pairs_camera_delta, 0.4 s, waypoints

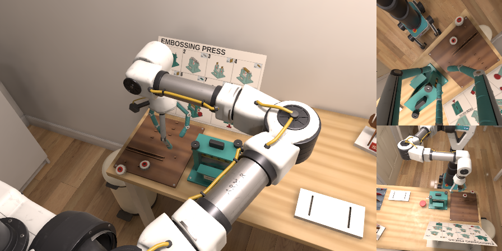R -52 39 990, 11 68 73, 12 -73 67, 50, tips 0 -32 199, 27 15 199, -27 16 199. Base. Camera 936, -9 -66 -75

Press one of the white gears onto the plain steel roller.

position x=-107 y=+60 z=+95 rotation rx=-3.1 ry=+0.4 rz=-2.1 grip=-1 thumb thumb_x=+0 thumb_y=+0 thumb_z=+0 index index_x=+0 index_y=+0 index_z=+0 middle middle_x=+0 middle_y=+0 middle_z=+0 | base forward=+0 left=+0 turn_left=+0.0
